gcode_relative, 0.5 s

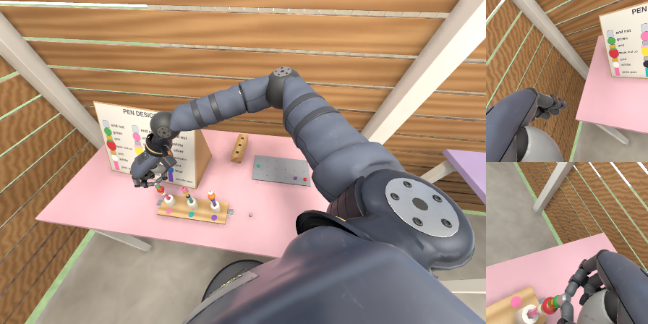R 501 41 159, 0 0 -100, 15 99 0, 0, tips 16 35 106, 18 57 108, 7 43 64, -10 41 57, -22 41 52. L 444 353 441, 0 0 -100, -100 0 0, 96, tips 15 12 123, 21 -106 124, 4 -106 125, -13 -107 122, -28 -104 102. Base. Head -34 52. Camera 112 -43 626, 51 -35 -79, -56 -83 0

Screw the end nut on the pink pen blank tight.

T1 G91 G1 X-0.8 Y-3.1 Z-0.2 A0.0 B0.1 C-31.3 S0.0
T1 M100 (thumb) 0.6 1.1 -1.0
T1 M100 (middle) 0.0 1.0 -1.6
T1 M100 (ring) 0.3 1.8 -1.8
T1 M100 (little) -0.5 1.0 -1.1
